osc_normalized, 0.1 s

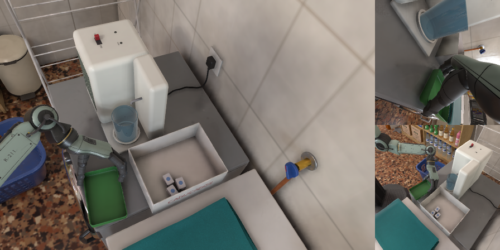R 583 -222 28, -47 -30 -83, 58 -82 -3, 107, tips 20 -10 148, 27 116 150, 5 116 150, -16 112 145. Camera 301 -485 917, 54 6 -84, 31 -94 13

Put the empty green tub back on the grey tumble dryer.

[-0.002, 0.000, -0.008, 0.000, 0.000, 0.000, -0.60, 0.000, 0.000, 0.000, 0.000, 0.000, 0.000, 0.000, 0.000, 0.000, 0.000, 0.000, 0.000]
